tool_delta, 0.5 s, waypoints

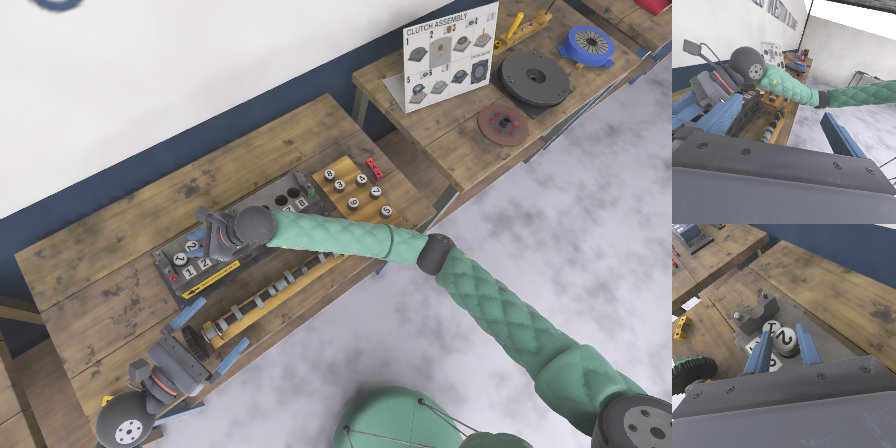R -290 836 293, -81 58 -4, -5 0 100, 34. L -167 708 91, 63 7 77, 78 -3 -63, 110. Base. Camera 983, 7 91 40, 100 -8 0

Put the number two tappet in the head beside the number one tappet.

R496500501500500500492 L500500500 B500500500
